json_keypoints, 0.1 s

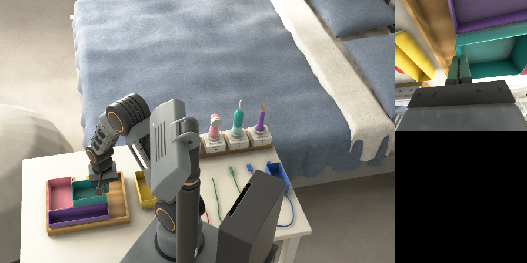R 435 -103 888, 0 0 -100, 75 66 0, 2. Base. Camera -405 783 2334, 34 -63 -70, -87 -49 3
{"arm": {"points": [434.6, -102.9, 1008.3, 426.7, -110.0, 888.3, 443.4, -95.2, 888.4]}, "base": [0.0, 0.0, 0.000]}

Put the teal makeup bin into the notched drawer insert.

{"arm": {"points": [435.1, -102.4, 1003.3, 428.2, -108.7, 883.2, 443.5, -95.3, 883.3]}}
